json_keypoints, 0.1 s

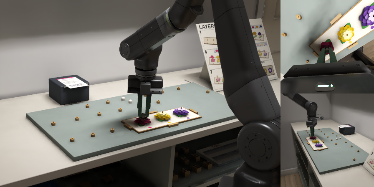R 450 -279 60, 0 0 -100, -96 -29 0, 13. Base. Camera 119 992 597, 25 -91 -34, -96 -28 5
{"arm": {"points": [450.8, -279.4, 179.9, 466.0, -274.3, 59.9, 434.7, -283.8, 60.0]}, "base": [0.0, 0.0, 0.000]}

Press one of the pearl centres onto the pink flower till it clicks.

{"arm": {"points": [451.2, -279.1, 177.3, 460.5, -275.9, 57.2, 441.2, -281.8, 57.3]}, "base": [0.2, 0.1, 0.000]}
